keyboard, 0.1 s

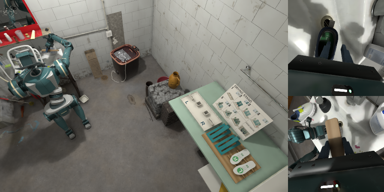R -1199 1414 1645, -54 81 -25, 4 32 95, 39. L -1304 1594 1565, -10 82 56, 14 -55 82, 34. Base. Camera 2292, 0 83 56, 100 0 0

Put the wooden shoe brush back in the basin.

R> x10 L> f3 w2 k1 j2
